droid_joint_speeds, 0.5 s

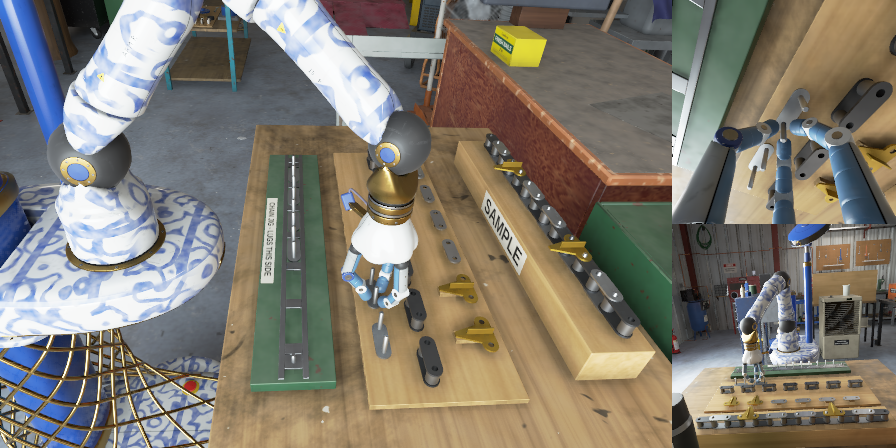R joints -2 29 -27 103 17 52 -33, 494 -146 36, 0 1 -100, 100 2 0, 15, tips 0 -15 147, 14 8 146, -14 8 147. Torso joints 503. Base. Camera 381 -628 533, 7 79 -60, 100 -5 5

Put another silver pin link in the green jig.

[-0.01, 0.01, 0.00, 0.00, -0.01, -0.01, 0.01, 1.00, 0.000, 0.016, 0.000, -0.013, -0.008, 0.000, 0.014, -0.008, 0.001, 0.000, 0.000, 0.000, 0.000]
